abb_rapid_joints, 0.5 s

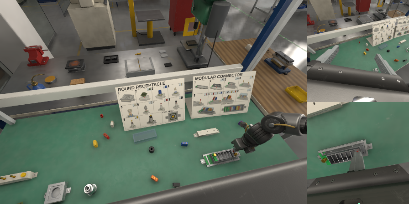R joints 35 75 -83 103 -45 -21 -71, 286 -509 79, 0 1 -100, -1 -100 -1, 0. L joints 69 129 -91 132 -12 21 -114, 310 503 468, 76 -41 -50, -54 -83 -13, 110. Torso joints 940. Base. Head -11 52. Camera 123 -14 829, 61 -12 -79, -19 -98 0
T_ROB_R: MoveAbsJ [35.2,75.0,-83.4,102.8,-45.1,-21.2,-71.5], vmax, fine, tool0;
T_ROB_R: g_MoveTo 0.0;
T_ROB_L: MoveAbsJ [69.2,128.9,-91.1,131.8,-11.5,21.4,-113.6], vmax, fine, tool0;
T_ROB_L: g_MoveTo 110.0;
Set_torso [939.9];
Set_base [0.0,0.0,0.0];
Set_head [-10.9,51.9];

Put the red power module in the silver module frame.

T_ROB_R: MoveAbsJ [38.7,76.8,-81.0,109.1,-50.8,-22.7,-66.0], vmax, fine, tool0;
T_ROB_L: MoveAbsJ [67.3,112.1,-97.0,135.3,-11.1,2.2,-115.3], vmax, fine, tool0;
T_ROB_L: g_MoveTo 60.3;
